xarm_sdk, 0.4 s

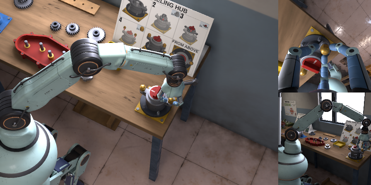R 400 -433 117, -1 0 -100, -97 -23 0, 31, tips 0 -24 146, 20 11 146, -21 11 147. Base. Camera -426 -791 1834, 40 25 -88, 54 -84 1
arm.set_servo_cartesian([399.5, -433.0, 117.1, 179.7, 0.3, -77.0])
arm.set_gripper_position(186)
arm.move_thumb(0.0, -24.3, 146.5)
arm.move_index(19.7, 11.4, 146.1)
arm.move_middle(-20.6, 11.4, 146.9)
base.move(0.0, 0.0, 0.0)

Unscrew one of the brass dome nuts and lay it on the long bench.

arm.set_servo_cartesian([399.6, -433.0, 114.1, 179.7, 0.3, -94.0])
arm.set_gripper_position(184)
arm.move_thumb(0.0, -23.9, 147.0)
arm.move_index(19.4, 10.7, 146.4)
arm.move_middle(-20.5, 11.3, 146.9)
base.move(-0.1, 0.2, 0.0)
